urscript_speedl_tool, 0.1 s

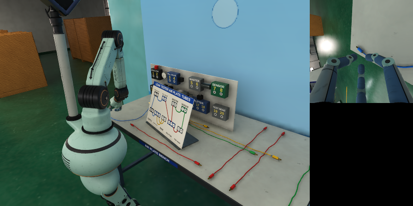R -368 657 1402, -43 72 54, 15 65 -75, 24, tips 0 -20 147, 17 10 147, -17 10 147. Base. Camera 738, -3 41 91, 100 7 0

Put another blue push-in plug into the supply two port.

speedl(in_tool([-0.017, 0.017, 0.067, 0.13, 0.01, -0.16]), a=5)
rq_move(212)
set_thumb([0.000, 0.000, 0.000])
set_index([0.000, 0.000, 0.000])
set_middle([0.000, 0.000, 0.000])
set_base([0.000, 0.000, 0.00])
